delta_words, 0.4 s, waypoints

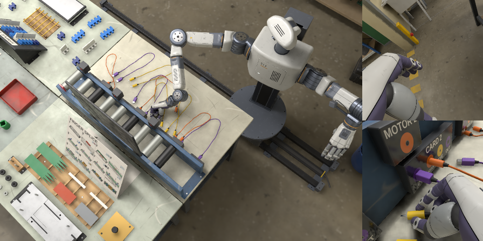R -219 1867 771, -29 71 -64, -91 0 41, 3, tips 17 32 125, 18 56 126, 7 43 71, -10 40 63, -21 39 57. L 604 1463 476, 0 100 0, 52 0 85, 96, tips 15 12 123, 21 -106 124, 4 -106 125, -13 -107 122, -28 -104 102. Base. Camera 1880, -3 93 38, 100 3 0

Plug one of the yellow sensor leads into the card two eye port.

R up 2 away 2 tipaway 0 close 3t501523492i502478490m500500496r500500496l500500497 L left 1 near 1 B500500500
